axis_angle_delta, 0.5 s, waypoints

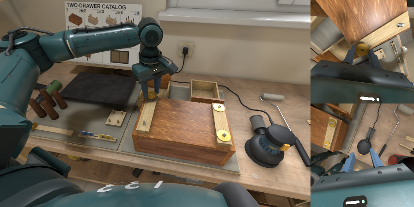R 534 -226 311, 18 24 -95, 79 -61 -1, 44. L 460 227 196, 0 0 -100, -87 50 0, 39. Base. Head 26 45. Camera 102 36 543, 63 31 -71, 44 -90 0

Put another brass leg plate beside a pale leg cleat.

right position: -0.1 0.1 -0.1; rotation: -0.18 -0.79 0.59 0.3
left position: 0.0 0.0 -0.8; rotation: 0.43 0.90 0.07 0.3; gripper: 0.0
base: 0.0 0.0 0.0
head: -0.2 0.0
